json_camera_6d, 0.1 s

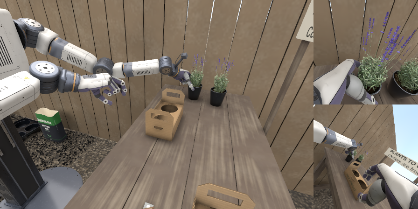R -153 -28 581, 47 63 62, 76 -64 7, 46, tips 15 17 124, 24 78 125, 6 77 125, -10 40 66, -22 39 60. L 217 -114 910, 66 73 16, -30 45 -84, 96, tips 15 12 123, 23 -103 125, 6 -106 125, -10 -40 66, -21 -39 59. Base. Camera 1241, 2 -87 -48
{"right": {"position": [-0.153, -0.028, 0.581], "rotation": [-0.444, -0.442, 0.779, 0.763, -0.642, 0.071], "gripper": 0.046, "thumb": [0.015, 0.017, 0.124], "index": [0.024, 0.078, 0.125], "middle": [0.006, 0.077, 0.125], "ring": [-0.010, 0.040, 0.066], "little": [-0.022, 0.039, 0.060]}, "left": {"position": [0.217, -0.114, 0.910], "rotation": [0.683, -0.509, -0.524, -0.304, 0.454, -0.838], "gripper": 0.096, "thumb": [0.015, 0.012, 0.123], "index": [0.023, -0.103, 0.125], "middle": [0.006, -0.106, 0.125], "ring": [-0.010, -0.040, 0.066], "little": [-0.021, -0.039, 0.059]}, "base": [0.000, 0.000, 0.000]}

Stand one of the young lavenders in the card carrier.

{"right": {"position": [-0.153, -0.028, 0.581], "rotation": [-0.444, -0.443, 0.779, 0.763, -0.642, 0.071], "gripper": 0.046, "thumb": [0.016, 0.017, 0.124], "index": [0.023, 0.077, 0.126], "middle": [0.006, 0.077, 0.125], "ring": [-0.010, 0.040, 0.066], "little": [-0.021, 0.039, 0.060]}, "left": {"position": [0.218, -0.112, 0.910], "rotation": [0.683, -0.510, -0.524, -0.302, 0.455, -0.837], "gripper": 0.095, "thumb": [0.015, 0.013, 0.123], "index": [0.023, -0.106, 0.124], "middle": [0.006, -0.106, 0.125], "ring": [-0.010, -0.040, 0.066], "little": [-0.021, -0.039, 0.059]}, "base": [0.000, 0.000, 0.000]}
